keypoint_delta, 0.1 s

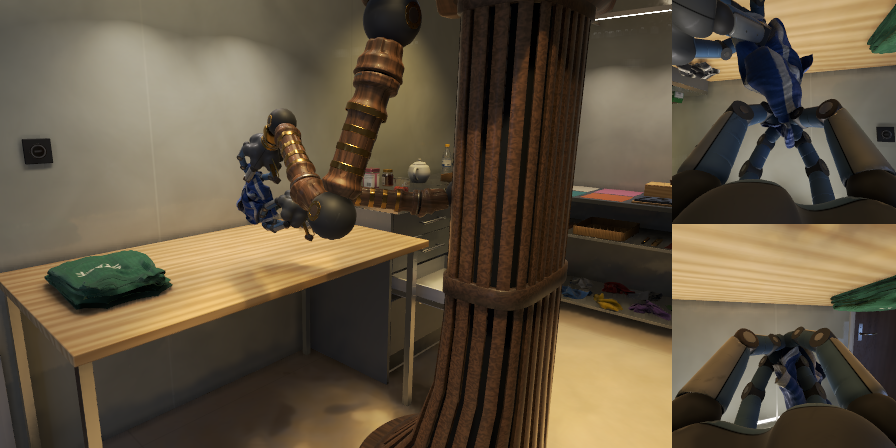R -241 353 1607, -79 42 44, -60 -64 -47, 0, tips 0 -8 175, 11 -1 176, 0 11 176, -11 -1 176. L -278 185 1568, -44 59 67, -36 57 -74, 8, tips 0 14 174, 13 0 172, 0 -14 172, -9 4 171. Base. Camera 1319, 0 22 98, 100 0 0

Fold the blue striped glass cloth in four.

R510487511502504499502504499t500523482i463501469m500462468r538501468 L489512493507498506502507494t500479485i470500478m500530478r526496480 B500500500
